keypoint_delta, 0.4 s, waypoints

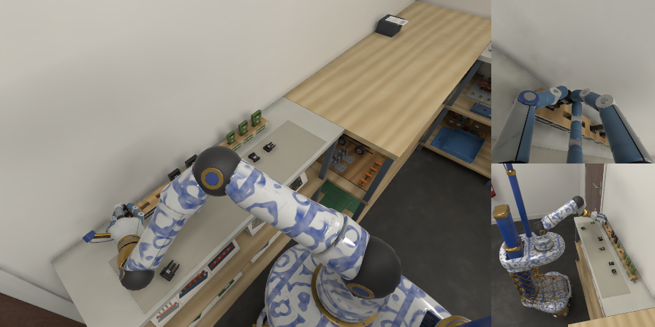R -386 699 407, -50 27 82, 70 -43 57, 15, tips 0 -18 145, 4 3 145, -16 17 151. Base. Camera 793, -2 77 64, 100 2 0

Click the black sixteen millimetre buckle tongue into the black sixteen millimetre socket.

R501512499506495506492504495t500499501i499499499m502499500
